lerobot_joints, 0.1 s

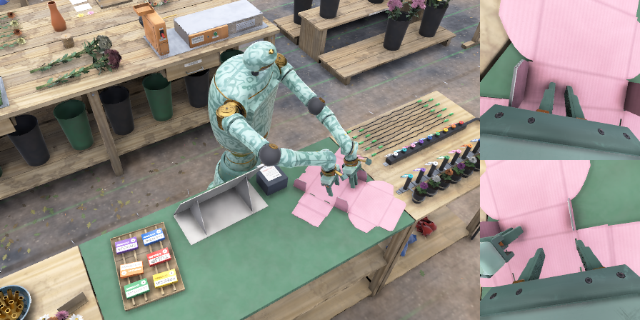R joints 105 30 -116 85 -111 62 -135, 608 -157 84, 29 11 -95, -5 -99 -13, 62. L joints 76 -10 -66 30 69 -71 53, 676 -26 20, 36 -16 -92, -13 -98 12, 20. Torso joints 291. Base. Camera 857 -1459 1632, -35 59 -73, 87 50 -1
{"right_j1.pos": 105.2, "right_j2.pos": 29.8, "right_j3.pos": -115.7, "right_j4.pos": 84.8, "right_j5.pos": -110.7, "right_j6.pos": 62.3, "right_j7.pos": -135.0, "right_grip.pos": 56, "left_j1.pos": 76.0, "left_j2.pos": -10.1, "left_j3.pos": -66.1, "left_j4.pos": 30.0, "left_j5.pos": 68.8, "left_j6.pos": -71.2, "left_j7.pos": 52.7, "left_grip.pos": 18, "t1.pos": 291.4, "forward.pos": 0.0, "left.pos": 0.0, "turn_left.pos": 0.0}

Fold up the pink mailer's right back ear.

{"right_j1.pos": 110.3, "right_j2.pos": 34.3, "right_j3.pos": -119.9, "right_j4.pos": 100.9, "right_j5.pos": -121.2, "right_j6.pos": 65.4, "right_j7.pos": -121.3, "right_grip.pos": 56, "left_j1.pos": 74.6, "left_j2.pos": -4.3, "left_j3.pos": -65.5, "left_j4.pos": 45.0, "left_j5.pos": 71.1, "left_j6.pos": -82.6, "left_j7.pos": 63.3, "left_grip.pos": 37, "t1.pos": 291.5, "forward.pos": 0.0, "left.pos": 0.0, "turn_left.pos": 0.0}
